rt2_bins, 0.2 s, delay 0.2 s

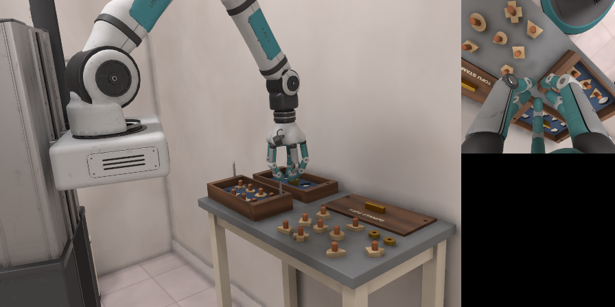R 496 200 125, 0 0 -100, -9 100 0, 28, tips 0 -22 147, 21 -7 146, 12 18 147, -13 18 146, -20 -7 147. Base. Camera 136 -840 463, 19 95 -24, 97 -21 -8

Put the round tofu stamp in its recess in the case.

0 140 93 114 128 128 129 210 128 128 128 128 128 128 128 128 128 128 128 128 128 128 128 128 128 128
